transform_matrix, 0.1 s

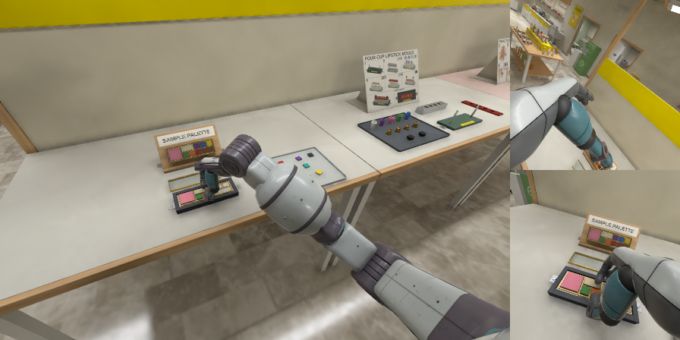R 750 -81 35, 1 33 -94, 100 -3 0, 11, tips 24 35 134, 26 78 136, 9 54 82. L 621 100 580, 76 -48 -44, -53 -85 0, 119, tips 21 14 152, 30 -130 154, 6 -130 154. Head -23 40. Camera 210 -33 565, 70 -30 -65, -39 -92 0
right matrix: 0.024 1.000 0.011 0.750 0.944 -0.026 0.329 -0.081 0.329 0.003 -0.944 0.035; gripper: 0.011; thumb: 0.024 0.035 0.134; index: 0.026 0.078 0.136; middle: 0.009 0.054 0.082
left matrix: 0.370 -0.530 0.763 0.621 -0.229 -0.848 -0.478 0.100 0.900 0.003 -0.435 0.580; gripper: 0.119; thumb: 0.021 0.014 0.152; index: 0.030 -0.130 0.154; middle: 0.006 -0.130 0.154
head: -0.397 0.701

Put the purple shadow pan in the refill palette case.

right matrix: 0.005 0.999 0.053 0.754 0.943 -0.022 0.333 -0.108 0.333 0.048 -0.942 0.055; gripper: 0.017; thumb: 0.024 0.031 0.134; index: 0.026 0.083 0.136; middle: 0.009 0.055 0.089
left matrix: 0.370 -0.530 0.763 0.620 -0.229 -0.848 -0.478 0.100 0.900 0.003 -0.435 0.580; thumb: 0.021 0.013 0.152
